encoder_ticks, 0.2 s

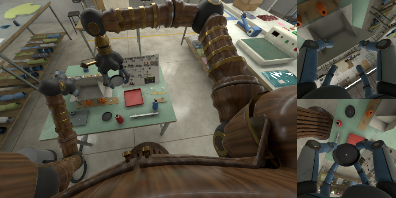R joints 16 102 -87 109 102 -89 120, 537 93 430, 0 0 -100, 89 -46 0, 87, tips 0 -53 178, 54 -1 178, 0 53 178, -53 -1 178. L joints 71 22 -59 131 7 -93 -66, 678 453 316, 72 26 -64, -40 92 -7, 112, tips 0 66 179, 66 0 179, 0 -66 179, -66 0 179. Torso joints 421. Base. Head -11 58. Camera 103 -12 871, 51 -10 -85, -20 -98 0
2233,3203,1061,3287,3206,1034,3413,87,0,-53,178,54,-1,178,0,53,178,-53,-1,178,2857,2297,1373,3543,2130,992,1294,112,0,66,179,66,0,179,0,-66,179,-66,0,179,421,0,0,2048,1918,2713

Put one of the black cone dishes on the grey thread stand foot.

2233,3204,1061,3287,3206,1034,3414,72,0,-44,176,40,-1,175,-1,39,175,-40,-1,175,2858,2297,1373,3544,2130,992,1293,112,0,66,178,66,0,179,0,-65,179,-65,0,179,421,7,56,2059,1917,2713
